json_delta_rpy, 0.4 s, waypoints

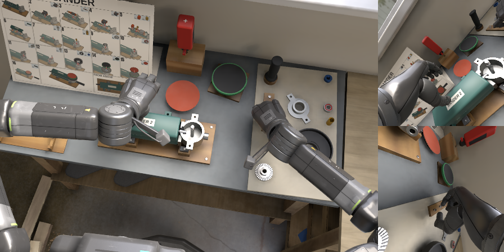R 543 -250 37, 28 -31 -91, 75 66 0, 8, tips 17 30 107, 18 63 108, 6 43 74, -10 40 66, -22 39 60. L 495 81 151, 19 8 -98, -96 25 -16, 66, tips 15 -7 124, 21 -87 125, 4 -89 125, -12 -90 122, -27 -89 109. Base. Camera 72 -94 1143, 36 5 -93, 16 -99 0

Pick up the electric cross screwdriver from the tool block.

{"right": {"position": {"x": 0.1, "y": 0.1, "z": 0.4}, "rotation": {"roll": -0.1, "pitch": 0.0, "yaw": 0.0}, "grip": 0.09, "thumb": {"thumb_x": 0.0, "thumb_y": -0.4, "thumb_z": -0.3}, "index": {"index_x": 0.0, "index_y": -0.2, "index_z": 0.3}, "middle": {"middle_x": -0.1, "middle_y": 0.7, "middle_z": 0.9}, "ring": {"ring_x": 0.0, "ring_y": -0.1, "ring_z": -0.7}, "little": {"little_x": 0.2, "little_y": 0.0, "little_z": 0.1}}, "left": {"position": {"x": 50.0, "y": -18.4, "z": 16.1}, "rotation": {"roll": 11.6, "pitch": -6.3, "yaw": -22.9}, "grip": 0.67, "thumb": {"thumb_x": 0.0, "thumb_y": 0.4, "thumb_z": 0.0}, "index": {"index_x": 0.0, "index_y": 1.6, "index_z": 0.0}, "middle": {"middle_x": 0.0, "middle_y": 3.1, "middle_z": 0.0}, "ring": {"ring_x": 0.0, "ring_y": 3.7, "ring_z": 0.0}, "little": {"little_x": -1.1, "little_y": -1.6, "little_z": -0.5}}, "base": {"forward": 0.0, "left": 0.1, "turn_left": 0.0}}
